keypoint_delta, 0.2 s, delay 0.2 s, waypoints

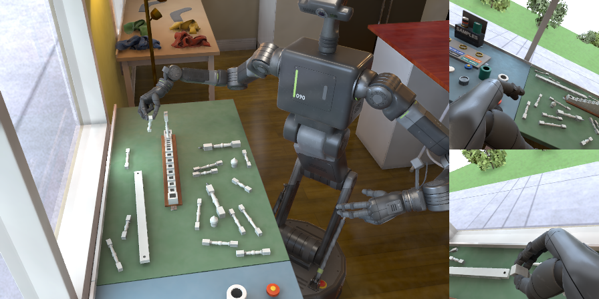R -314 888 1436, 9 63 -77, -100 3 -9, 10, tips 14 33 123, 23 56 126, 6 60 124, -10 42 56, -22 41 51. L 374 816 855, -55 50 67, 78 0 63, 96, tips 15 12 123, 23 -106 124, 6 -106 125, -10 -40 66, -22 -39 60. Base. Camera 1893, 0 59 80, 100 0 0

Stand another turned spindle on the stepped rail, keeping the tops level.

R524523603499430460519429461t504517494i497486494m500495497r500500500l501498502 L500500500499499500500501500t500500500i500500500r500500500l501501500 B500499500
